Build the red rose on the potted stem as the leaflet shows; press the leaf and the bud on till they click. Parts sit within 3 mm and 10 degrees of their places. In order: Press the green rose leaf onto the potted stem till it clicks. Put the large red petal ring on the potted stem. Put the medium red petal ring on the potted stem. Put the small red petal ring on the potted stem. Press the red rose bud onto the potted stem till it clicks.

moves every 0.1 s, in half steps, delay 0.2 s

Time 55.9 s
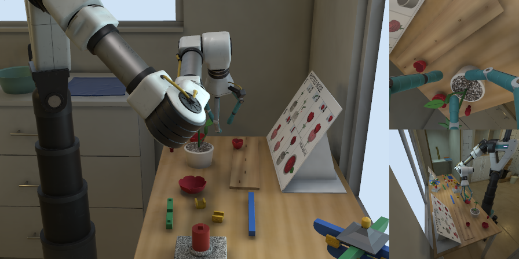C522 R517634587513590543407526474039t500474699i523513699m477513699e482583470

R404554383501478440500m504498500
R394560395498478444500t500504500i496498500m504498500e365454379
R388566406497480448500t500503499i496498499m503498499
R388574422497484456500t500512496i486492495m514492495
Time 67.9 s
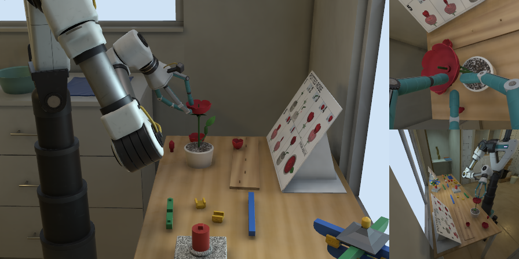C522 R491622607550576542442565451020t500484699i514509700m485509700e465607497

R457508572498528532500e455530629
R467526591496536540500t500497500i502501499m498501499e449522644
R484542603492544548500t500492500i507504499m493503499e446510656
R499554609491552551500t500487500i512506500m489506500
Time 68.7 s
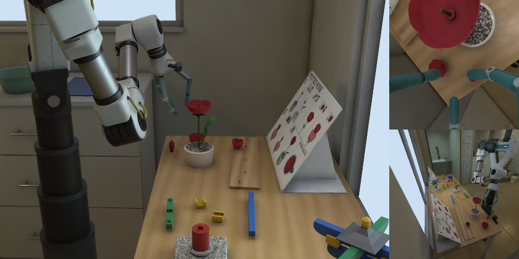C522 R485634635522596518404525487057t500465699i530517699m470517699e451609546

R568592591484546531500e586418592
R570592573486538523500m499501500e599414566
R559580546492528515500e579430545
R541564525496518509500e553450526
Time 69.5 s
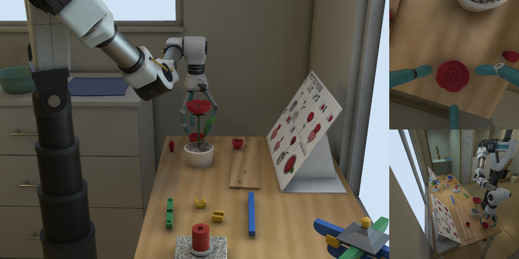C522 R500659654500600499403500523074t500456699i537521699m462522699e468589568

hold
hold
hold
hold
Re529488493
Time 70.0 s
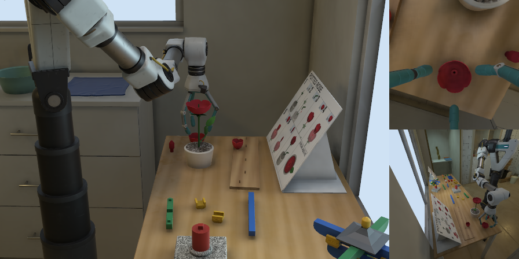C522 R500659654500600500403500523074t500456699i537521699m462522699e469589568

R498498501e555474485
Re575458480
Re577448482
Re576440486
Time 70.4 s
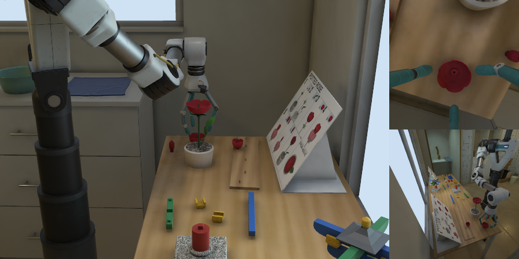C522 R500659654501600500403501523074t500456699i537521699m462522699e476586566

Re572434491
Re566426498
Re561420505
Re553414511
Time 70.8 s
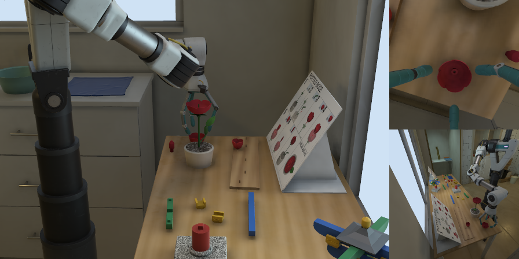C522 R500660654501600500403501523074t500456699i537521699m462522699e488575564

Re545410518
Re535410523
Re526408529
Re515422529
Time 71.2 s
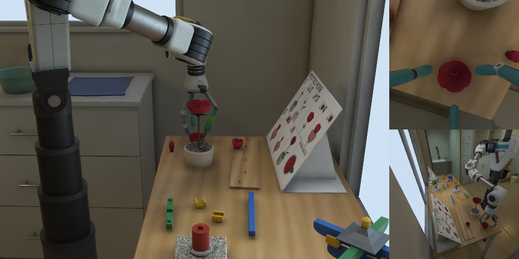C522 R500660654501600500403501523074t500456699i537521699m462522699e497560566

hold
hold
hold
R498498500
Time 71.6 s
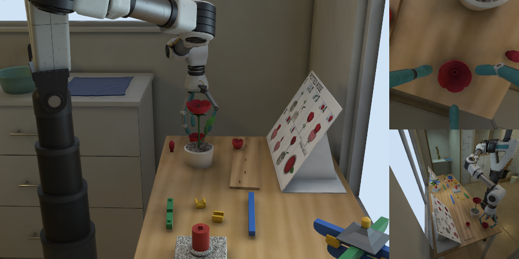C522 R500659654500600500403500523074t500456699i537521699m462522699e499550569

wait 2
R498510500
R498522500
R498530500
R496530501
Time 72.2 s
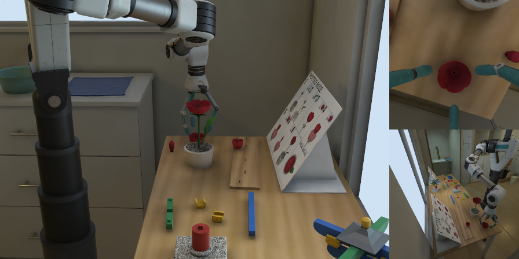C522 R500660654500600500403500523074t500456699i537521699m462522699e498551569

R498524501
R498516501
R498510500
R498506500
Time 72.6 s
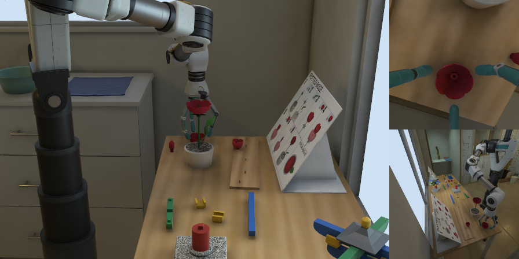C522 R500665654500600500403500523074t500456699i537521699m462522699e496554570

hold
hold
hold
Rt500505500i495497500m505497500
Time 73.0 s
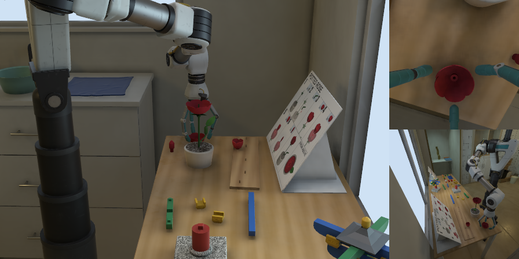C522 R500667654500600500403500523074t500456699i537521699m462522699e496555570

Rt500511500i490495500m510494500
Rt500512500i490494500m510494500
Rt500502500i497498500m503498500
Rt500503499i495497499m505497499
hold
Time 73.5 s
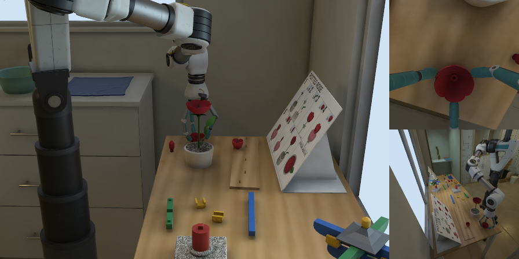C522 R500667654500600500403500523057t500466700i530517700m470518700e496555570

Rt500506499i494497499m506497499
Ri494497499m506497499
Rt500504500
hold
hold
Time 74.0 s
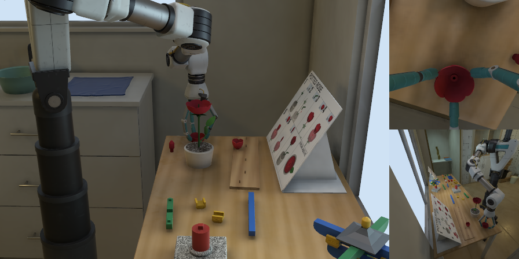C522 R500667654500600500403500523055t500466699i529517699m470517699e496555570

R498478500
R498456500e515468498
R499422498
R498396493500498500500
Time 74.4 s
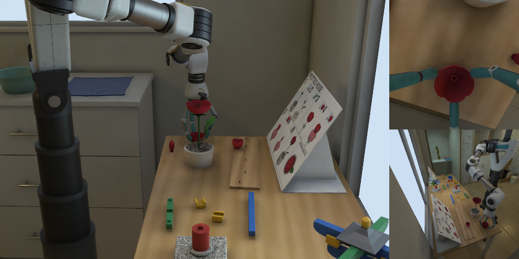C522 R501664654500600500403500523055t500466699i529517699m470517699e497553570

R498372485
R498360475498498501500e545414462
R499356463498496501500e545408452
R499358448e545408443
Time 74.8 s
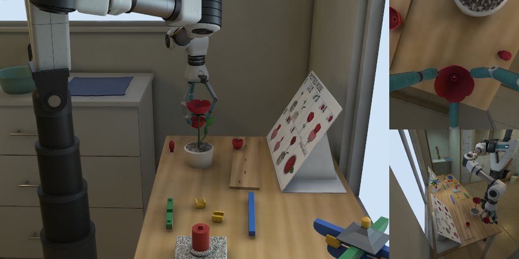C522 R501644652500600501403500522055t500466699i529517699m470517699e505540564

R501364432500494500500e546414425
R501376416500492502500e543420410
R501390397500490502500
R500408386498488501500
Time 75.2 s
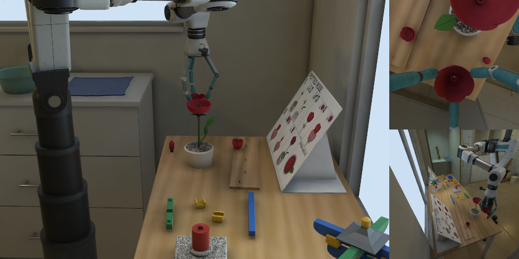C522 R501620641501600501402500519055t500466699i529517699m470517699e513524552

R502440379498488500500
R502468385498490500500
R499504413498492501500
R499526448
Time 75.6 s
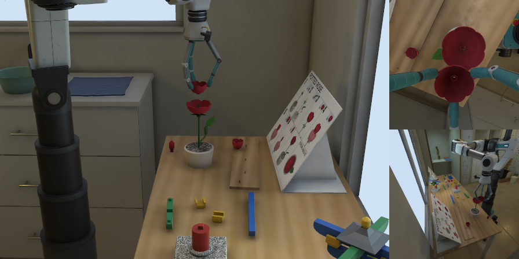C522 R502608620501600501401500512055t500466699i529517699m470517699e519516532

R497528479
hold
hold
hold
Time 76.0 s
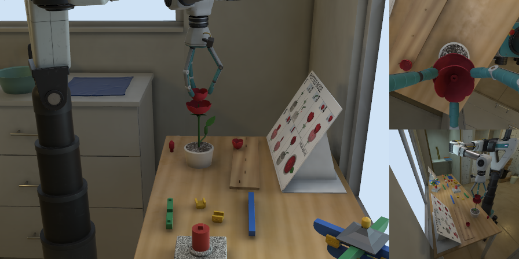C522 R502612613500600501401500510055t500466699i529517699m470517699e519518526

hold
R495504503499500498500
R495510503499500496500
R495514503
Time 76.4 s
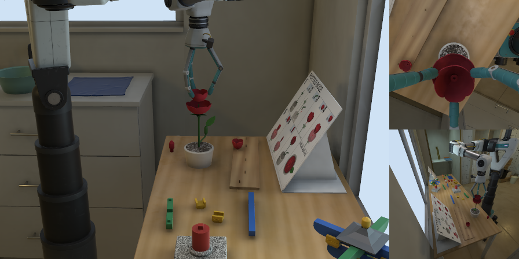C522 R502612614500600500401500510055t500466699i529517699m470517699e519518526

R496514501
R498516501i493498499
R498518501
R498518501
